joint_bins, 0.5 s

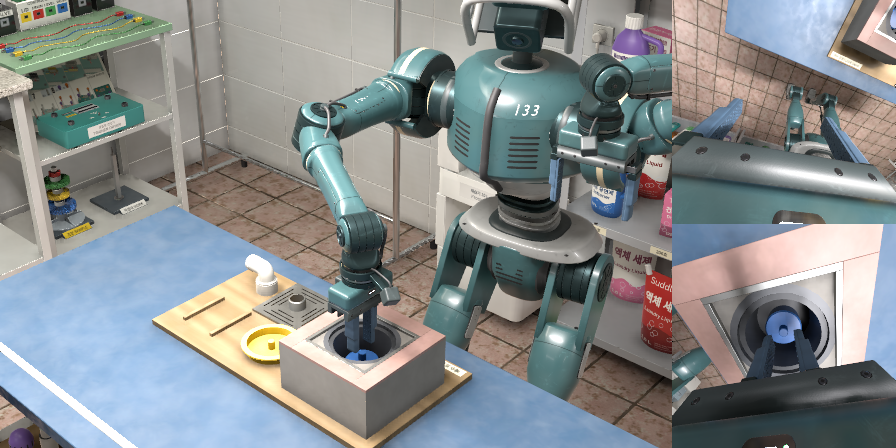R joints 95 5 -106 61 -78 79 -28, 549 -10 108, 0 -1 -100, 99 -13 0, 28. L joints -5 128 33 119 -45 90 -137, 314 274 351, 0 0 -100, 0 -100 0, 110. Torso joints 411. Base. Camera 1670 795 1090, -70 -53 -48, -59 80 -2

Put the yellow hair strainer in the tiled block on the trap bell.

140 177 130 162 127 135 112 79 128 128 128 128 128 128 128 255 128 128 128 128
